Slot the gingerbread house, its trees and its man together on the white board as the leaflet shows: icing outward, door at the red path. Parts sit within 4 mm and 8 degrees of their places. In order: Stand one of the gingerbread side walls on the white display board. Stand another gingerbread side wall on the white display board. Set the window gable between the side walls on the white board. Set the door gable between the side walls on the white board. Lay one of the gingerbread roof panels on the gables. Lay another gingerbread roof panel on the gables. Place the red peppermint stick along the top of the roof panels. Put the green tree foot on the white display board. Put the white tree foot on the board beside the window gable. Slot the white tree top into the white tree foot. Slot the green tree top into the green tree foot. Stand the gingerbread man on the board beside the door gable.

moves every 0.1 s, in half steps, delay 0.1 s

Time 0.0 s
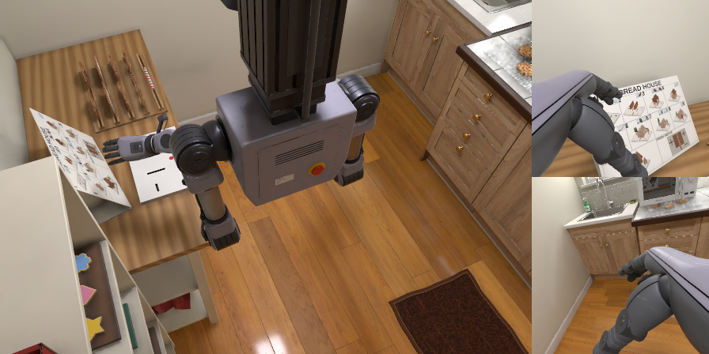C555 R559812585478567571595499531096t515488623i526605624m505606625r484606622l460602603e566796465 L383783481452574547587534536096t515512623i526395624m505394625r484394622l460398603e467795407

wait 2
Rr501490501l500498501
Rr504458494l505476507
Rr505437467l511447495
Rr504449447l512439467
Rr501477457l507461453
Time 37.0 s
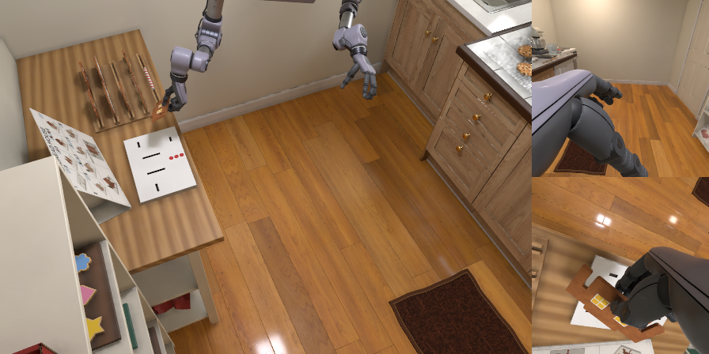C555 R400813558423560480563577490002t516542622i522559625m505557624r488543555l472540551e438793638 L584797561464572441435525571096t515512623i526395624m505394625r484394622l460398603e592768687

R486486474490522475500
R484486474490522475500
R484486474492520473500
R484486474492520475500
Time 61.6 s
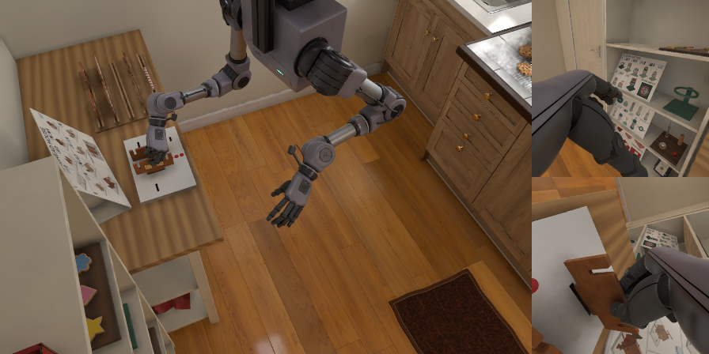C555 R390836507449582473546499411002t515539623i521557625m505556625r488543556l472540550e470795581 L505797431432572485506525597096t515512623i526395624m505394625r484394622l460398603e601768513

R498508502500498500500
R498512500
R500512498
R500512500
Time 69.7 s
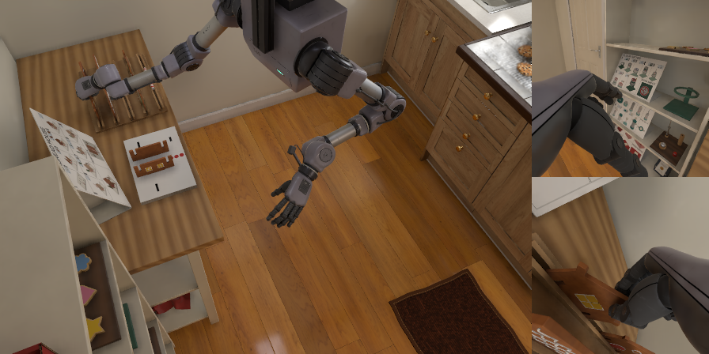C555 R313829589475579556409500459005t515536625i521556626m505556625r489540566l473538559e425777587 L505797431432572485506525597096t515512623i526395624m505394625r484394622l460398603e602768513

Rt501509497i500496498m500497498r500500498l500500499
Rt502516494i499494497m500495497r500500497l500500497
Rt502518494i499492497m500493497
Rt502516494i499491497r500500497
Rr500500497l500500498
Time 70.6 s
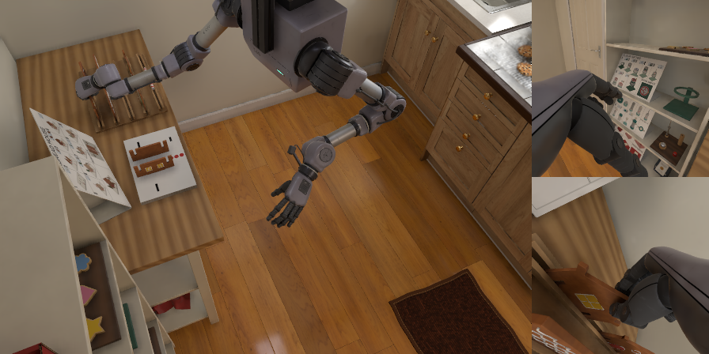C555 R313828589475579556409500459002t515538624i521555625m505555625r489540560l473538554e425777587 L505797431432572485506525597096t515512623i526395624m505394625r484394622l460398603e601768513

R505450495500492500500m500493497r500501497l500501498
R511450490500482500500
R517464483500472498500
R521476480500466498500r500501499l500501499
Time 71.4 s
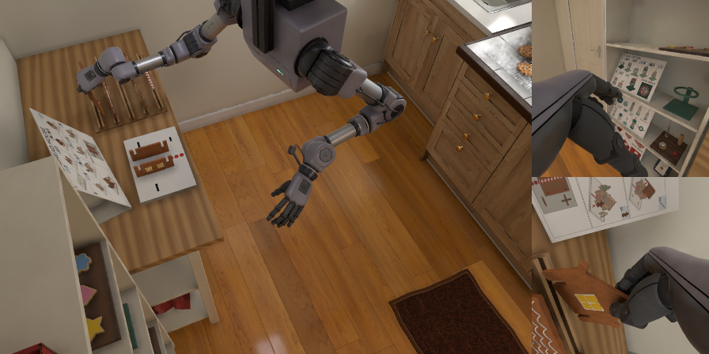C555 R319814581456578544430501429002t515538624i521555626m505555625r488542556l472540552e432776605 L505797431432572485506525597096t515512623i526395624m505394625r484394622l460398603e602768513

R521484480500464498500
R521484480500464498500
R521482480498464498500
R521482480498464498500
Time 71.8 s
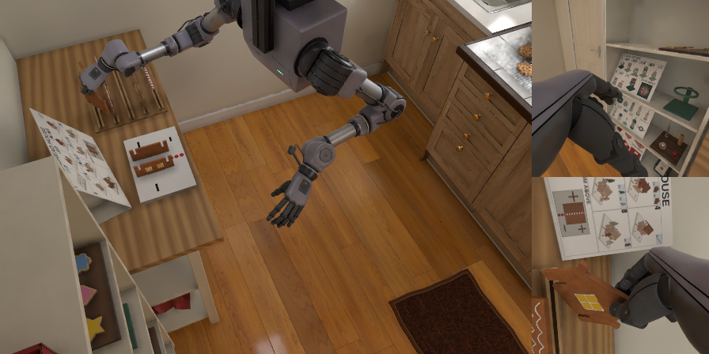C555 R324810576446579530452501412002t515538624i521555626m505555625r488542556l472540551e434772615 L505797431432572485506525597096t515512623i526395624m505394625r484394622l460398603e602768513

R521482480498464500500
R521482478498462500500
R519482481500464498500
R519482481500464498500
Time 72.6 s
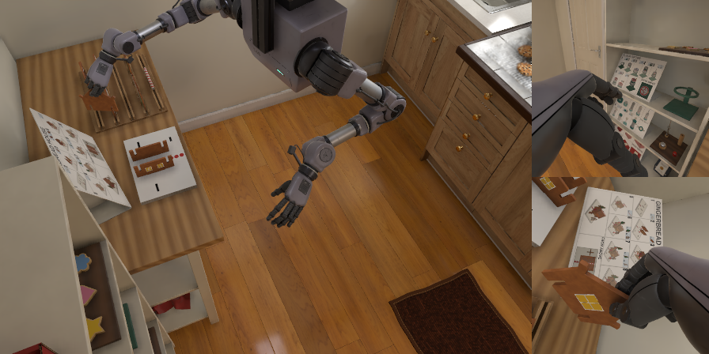C555 R333803566439579497506501400002t515538624i521555626m505555625r488542556l472540551e430755630 L505797431432572485506525597096t515512623i526395624m505394625r484394622l460398603e602768513

R517480481498464498500
R517480479498464498500
R517482481500464498500
R517482481500464498500
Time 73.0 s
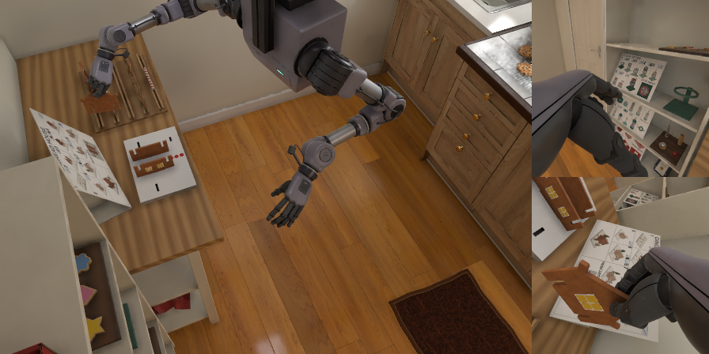C555 R337799560442579480533500406002t515538624i521555626m505555625r488542556l472540551e426750631 L505797431432572485506525597096t515512623i526395624m505394625r484394622l460398603e602768513

R517480479500464500500
R517482479500464500500
R517482479500464498500
R517482479500464498500
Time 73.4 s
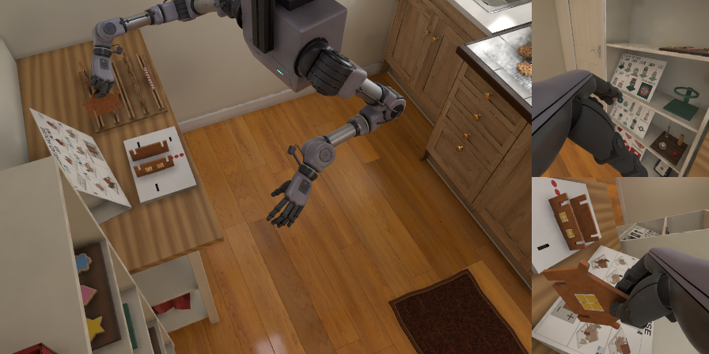C555 R342795555449579465557500418002t515538624i521555626m505555625r488542556l472540551e422751627 L505797431433572485506525597096t515512623i526395624m505394625r484394622l460398603e601768513

R515484481500468500500
R513486482500472500500
R510488486500478500500
R507492491500486498500
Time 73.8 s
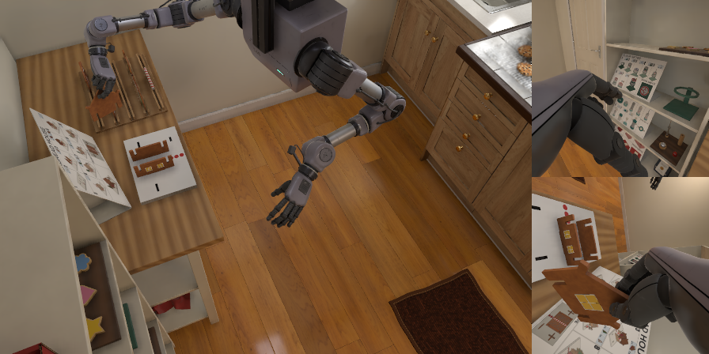C555 R345791551459578454575500434002t515538624i521555626m505555625r488542556l472540551e419754620 L505797431433572485506525597096t515512623i526395624m505394625r484394622l460398603e601768514

R504498497500494498500
hold
hold
hold
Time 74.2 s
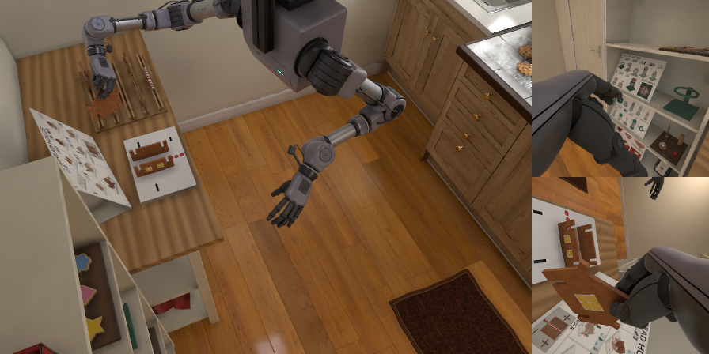C555 R346791550462579452578500437002t515538624i521555626m505555625r488542556l472540551e417755617 L505797431432572485506525597096t515512623i526395624m505394625r484394622l460398603e601768513

B498498503
B494493510
B488488519
B483482527
B479477535
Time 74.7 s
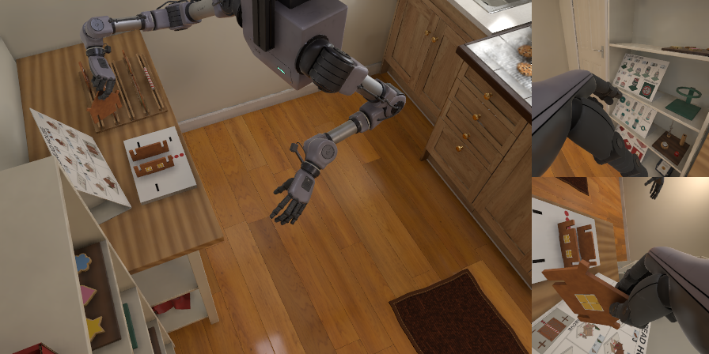C555 R346790548463579451580500440002t515538624i521555626m505555625r488542556l472540551e415755618 L508797434433572483503525597096t515512623i526395624m505394625r484394622l460398603e603768520

B474471544
Rt501515495i499490496r500501500l500501499 B470466551
B466462557
B463459562
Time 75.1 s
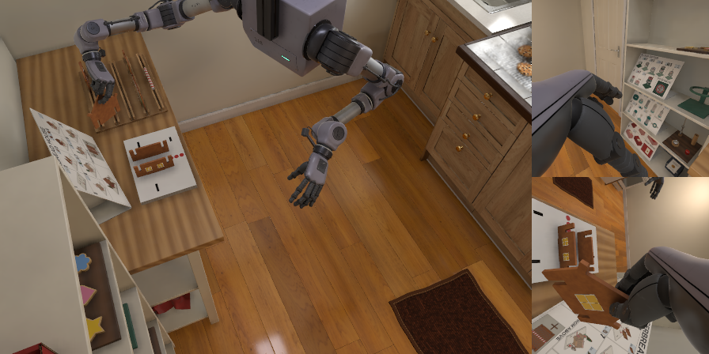C555 R347791541471579446588500452002t515538624i521555626m505555625r488543556l472540551e403755621 L525797453436572473488525596096t515512623i526395624m505394625r484394622l460398603e605768557

B460455568
B459452571
B457450575
B456448577
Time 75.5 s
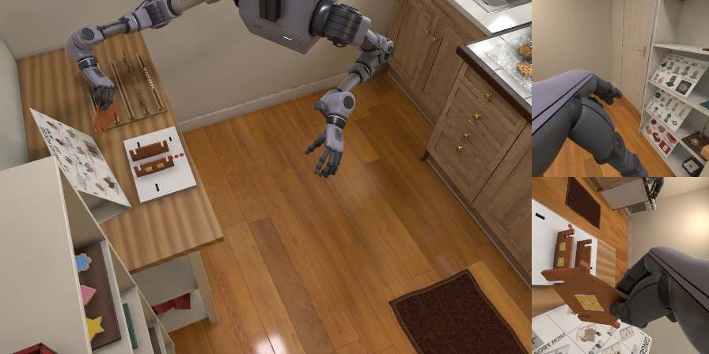C555 R350791533482579441595499469002t515538624i521555625m505555625r488543556l472541551e392755622 L541797479442572462471525592096t515512623i526395624m505394625r484394622l460398603e602768591

B455448577
B454447579
B456448577
B456448577
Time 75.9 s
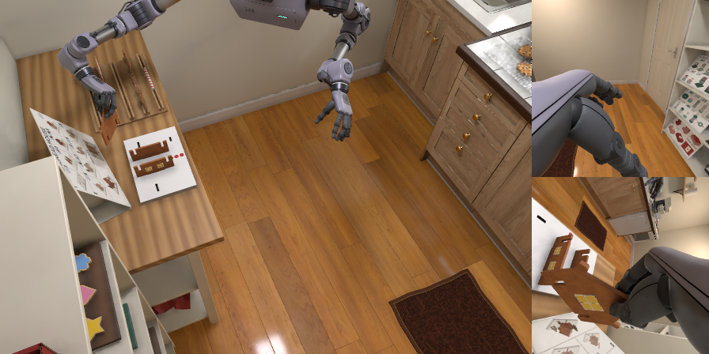C555 R356791524496579439600500493002t515538624i521555625m505555625r488543556l472541551e376755620 L554797517453572449450525583096t515512623i526395624m505394625r484394622l460398603e587768640

B458452572
B460454569
B462456566
R498498498 B466461559
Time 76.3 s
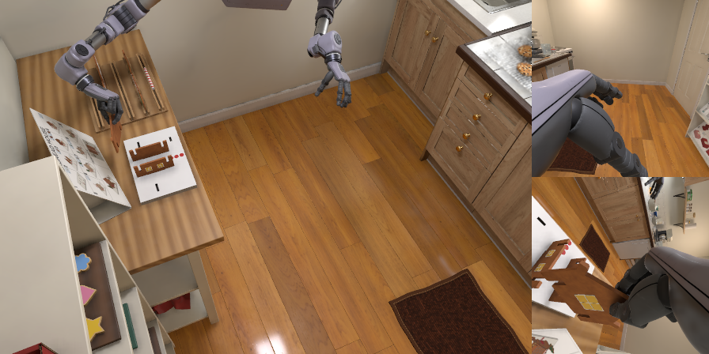C555 R364791516510579439599499516002t515538624i521555625m505555625r488543556l472541551e361755614 L558797555466572440432525569096t515512623i526395624m505394625r484394622l460398603e562768682

B470466552
B473470546
B476474539
B481480531
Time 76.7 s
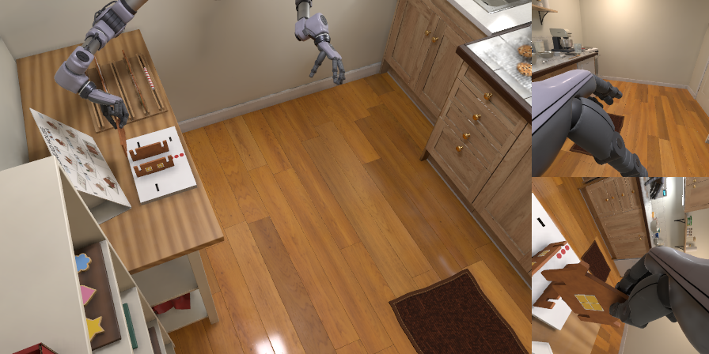C555 R370791511520579442595500532002t515538624i521555625m505555625r488543556l472541551e352755607 L555797582476572435422525557096t515512623i526395624m505394625r484394622l460398603e538768708

B487486522
B492492513
hold
hold
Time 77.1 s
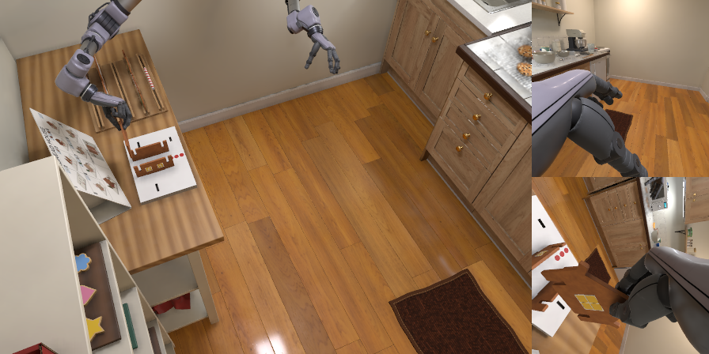C555 R373791510524579443592500539002t515538624i521555625m505555625r488543556l472541551e348755604 L553798594481572433418525551096t515512623i526395624m505394625r484394622l460398603e526768718

hold
hold
R500502500
R500512502
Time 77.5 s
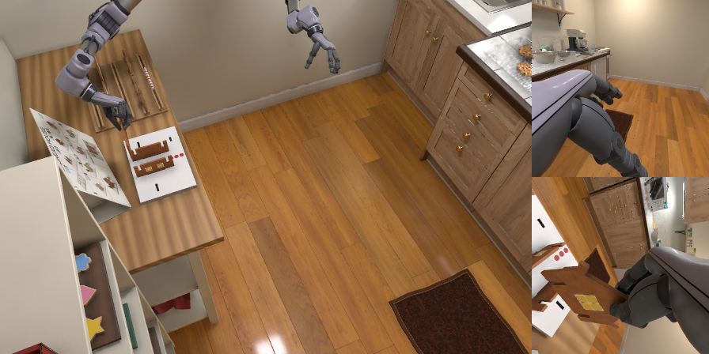C555 R373791510524579443592500539002t515538624i521555625m505555625r488543556l472541551e348755604 L553797593481572433418525551096t515512623i526395624m505394625r484394622l460398603e526768718

R501526506502498500500
R502542510504496497500
R502552510502496498500
R501558506502498500500
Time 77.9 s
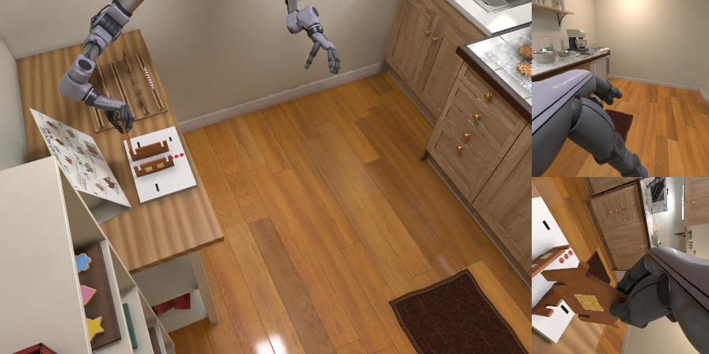C555 R373798511526579445591498540002t515538624i521555625m505555625r488543556l472541551e349757605 L553797593481572433418525551096t515512623i526395624m505394625r484394622l460398603e526768718

R501556504502498500500
R500544502
R500528500
R500514500
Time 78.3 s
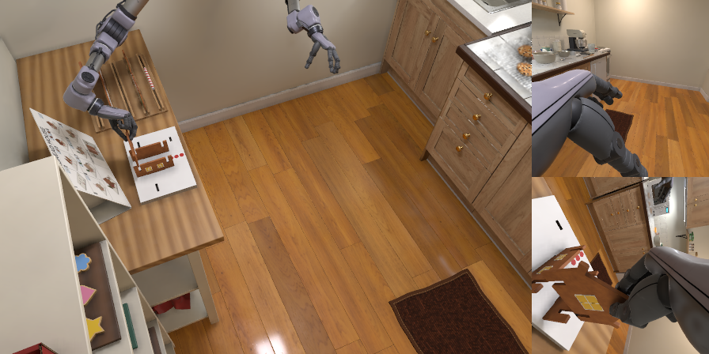C555 R373809512527579446591497542002t515538624i521555625m505555625r488543556l472541551e354762604 L553797594481572433418525551096t515512623i526395624m505394625r484394622l460398603e526768718

R500504500
hold
hold
R500508498
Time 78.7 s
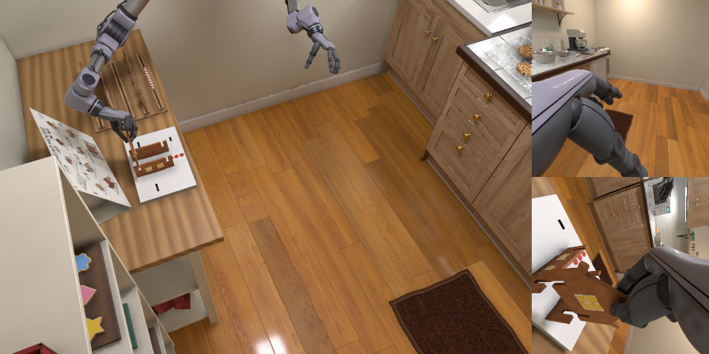C555 R373810512527579446591497542002t515538624i521555625m505555625r488543556l472541551e355763603 L553797593481572433418525551096t515512623i526395624m505394625r484394622l460398603e526768718

R500516498498502500500
R502522500
R500524500
R500528500
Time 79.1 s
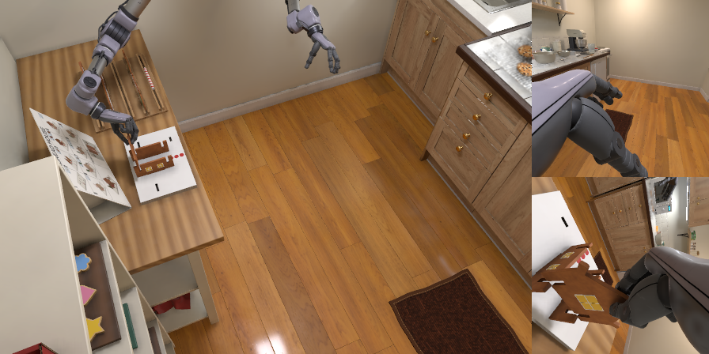C555 R373813512527579445591498541002t515538624i521555625m505555625r488543556l472541551e356764603 L553797594481572433418525551096t515512623i526395624m505394625r484394622l460398603e526768718

R500530500
R500528500
R500524500
R500528500
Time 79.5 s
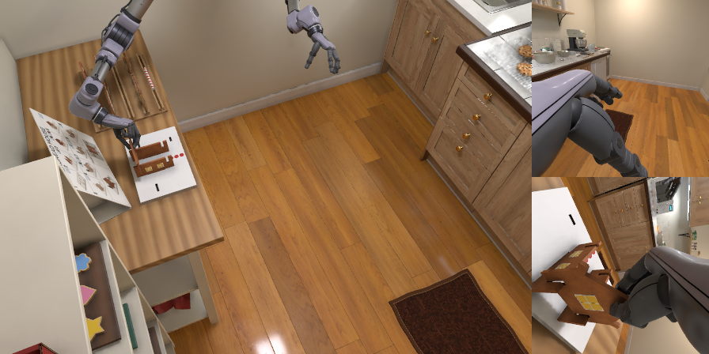C555 R373820512527579445591498541002t515538624i521555625m505555625r488543556l472541551e359766602 L553797593481572433418525551096t515512623i526395624m505394625r484394622l460398603e526768718

R500532500
R500530500
R498524498
R500514500
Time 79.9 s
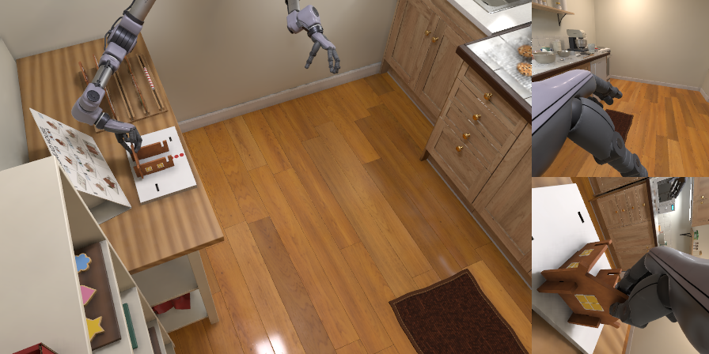C555 R373826512527579445591498541002t515538624i521555625m505555625r488543556l472541551e362768600 L553797594481572433418525551096t515512623i526395624m505394625r484394622l460398603e526768718

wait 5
Rt503515494m500494497
R500502500
hold
hold
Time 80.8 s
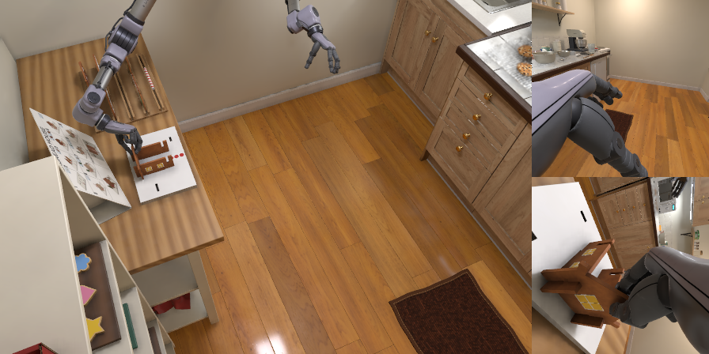C555 R373827512527579445591498541003t515538624i521555625m505555625r488543556l472541551e363768600 L553797593481572433418525551096t515512623i526395624m505394625r484394622l460398603e526768718

Rt502511496i499493497m500495498
Rt501504499i500498499m500498499
Rt500499500i500501500m500501500
hold
Ri500501500m500501500
Rt500499500i500501500m500501500
Rt500497500i500503500m500503500
Rt500493500i501508500m500507500r500499503l500499502
Rt500494500i501507500r500499505l500499504
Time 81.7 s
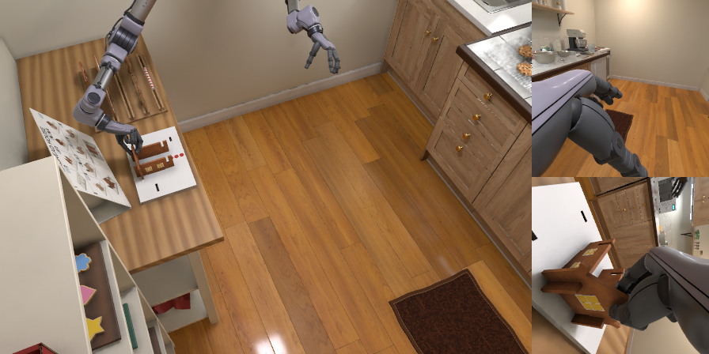C555 R373828512527579445591498541009t515534624i521558625m505558625r488543556l472541551e363768600 L553797593481572433418525551096t515512623i526395624m505394625r484394622l460398603e526768718

Rt500497500r500499505l500499504
Ri500501500r500499505l500499505
Rr500499504l500499504
Rr500498504l500499504
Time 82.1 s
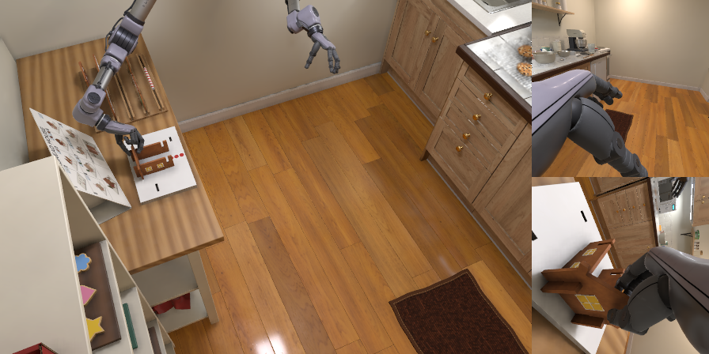C555 R373828512527579445591498541019t515530624i522564625m505564625r488542562l473539555e363768599 L553797593481572433418525551096t515512623i526395624m505394625r484394622l460398603e526768718

Rl500499503
hold
hold
R500496500
R500482500
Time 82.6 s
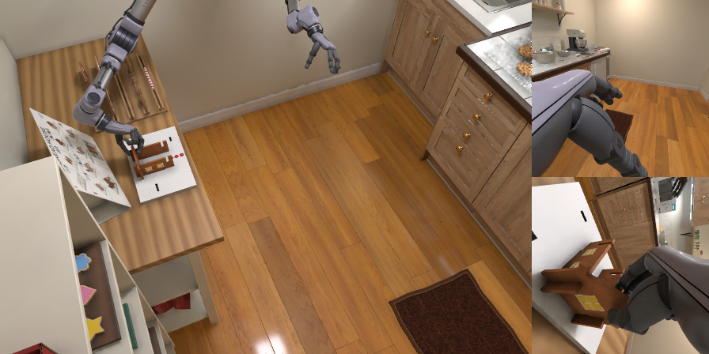C555 R373828512527579445591498541019t515530624i522564625m505564625r489540566l473538560e363768599 L553797593481572433418525551096t515512623i526395624m505394625r484394622l460398603e526768718

R500464500
R500446500
R498438502500504500500
R497454509500516500500
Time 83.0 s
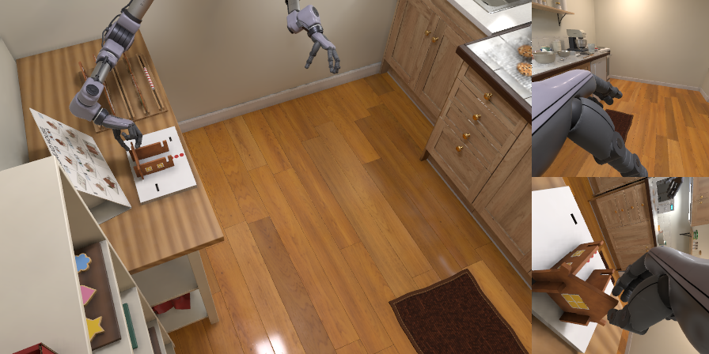C555 R373818512526579445592498540019t515530624i522564625m505564625r489540566l473538560e359767602 L553797593481572433418525551096t515512623i526395624m505394625r484394622l460398603e526768718

R498478514502528500500t500499500
R499492518502534498500
R499496516500536498500
R497498517500536500500
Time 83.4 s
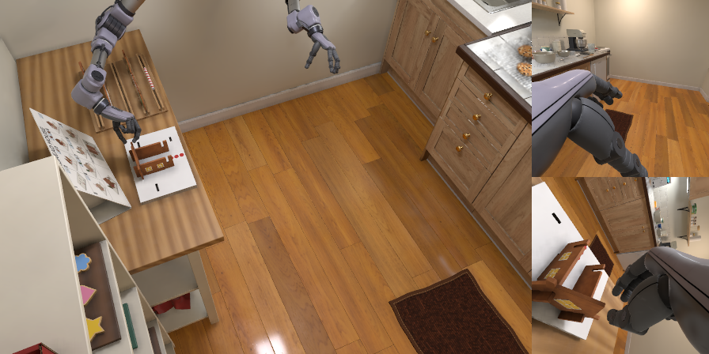C555 R372814515514580441598498520020t515529624i522564625m505564625r489540566l473538560e350762613 L553797593481572434418525551096t515512623i526395624m505394625r484394622l460398603e526768718

R497498519500536500500i500501500m500501500
R497498517500534500500
R499498516500534500500
R499496516498534500500
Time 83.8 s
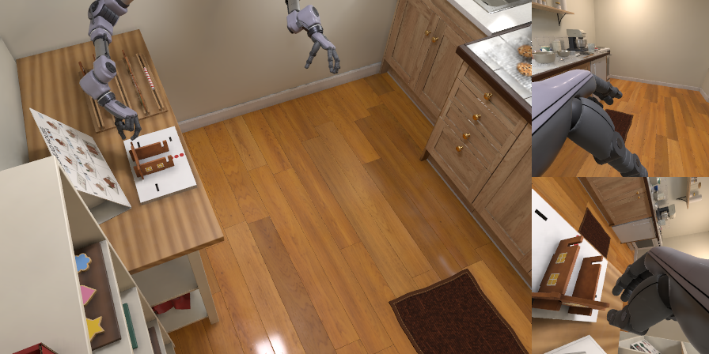C555 R371813519495580441599498489021t515529624i522565625m505565625r489540566l473538560e341755626 L553797593481572433418525551096t515512623i526395624m505394625r484394622l460398603e526768718

R499496516500536502500
R499498516500536500500
R500498514500534500500
R499496516500536500500
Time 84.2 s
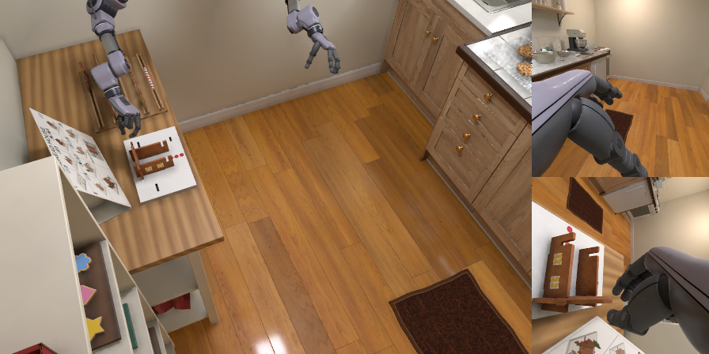C555 R370812522481581444594499466021t515529624i522565625m505565625r489540566l473538560e340754632 L553797593481572433418525551096t515512623i526395624m505394625r484394622l460398603e526768718

R496496515500536500500t500499500m500501500
R496498515500536502500
R496498515500536502500
R498496514500536502500
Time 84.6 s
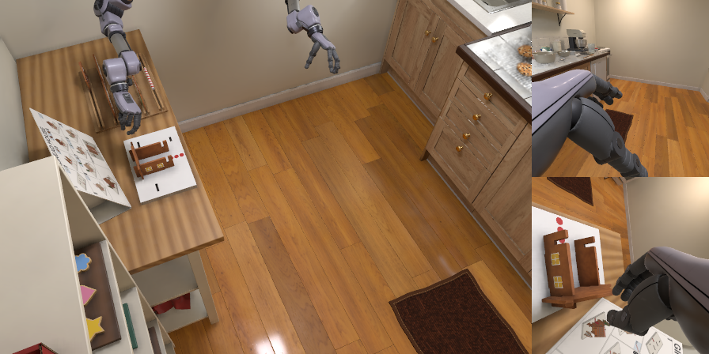C555 R369812526466581452581499442022t515528624i522565625m505565625r489540566l473538560e343760639 L553797593481572433418525551096t515512623i526395624m505394625r484394622l460398603e526768718

R496496513500536502500i500501500
R496496513500536500500
R496496513500536500500
R496496513500536502500
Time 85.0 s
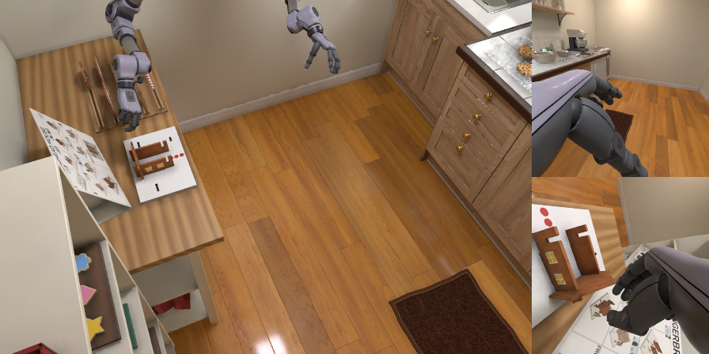C555 R368811529454581463563500422023t515528624i522566625m505566625r489540566l473538560e351769643 L553797593481572433418525551096t515512623i526395624m505394625r484394622l460398603e526768718

R496498513500536502500t500499500
R496498515500536502500
R496498515500536502500
R498498511502532502500
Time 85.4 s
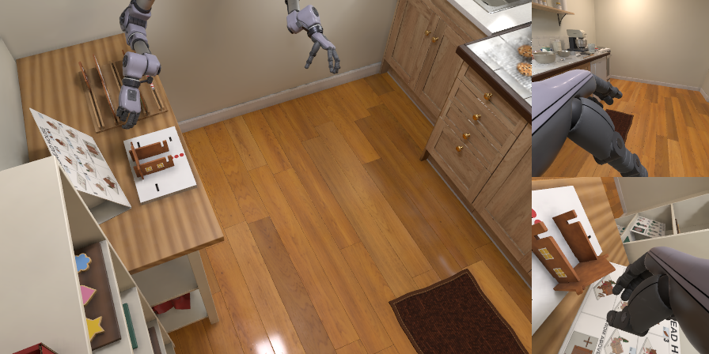C555 R366810533446581477539500408023t515527624i522566625m505566625r489540566l473538560e362779644 L553797593481572433418525551096t515512623i526395624m505394625r484394622l460398603e526768718

R495498509502528502500m500501500
R495498509500522502500
R499498506500514502500
R500500502500508502500
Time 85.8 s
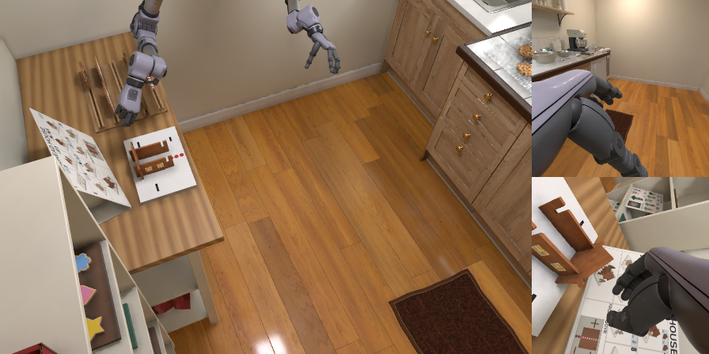C555 R366810536442581489520501402024t515527624i522566625m505566625r489540566l473538560e372785642 L553797593481572433418525551096t515512623i526395624m505394625r484394622l460398603e526768718

R500500500
hold
hold
hold
B503501496
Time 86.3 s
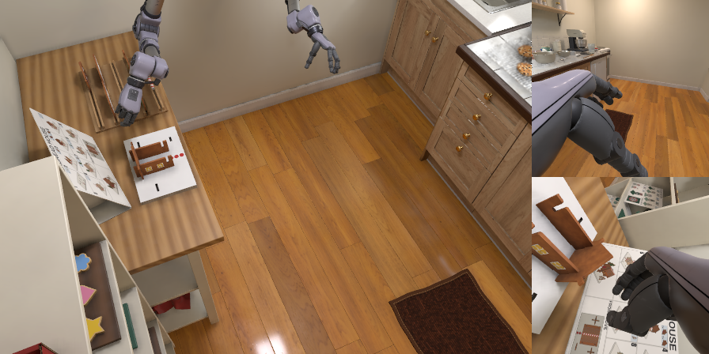C555 R366810536441580490518501402024t515527624i522566625m505567625r489540566l473538560e374786642 L553797593481572433418525551096t515512623i526395624m505394625r484394622l460398603e526768718

B506501489
B511501481
B515502473
B519503466
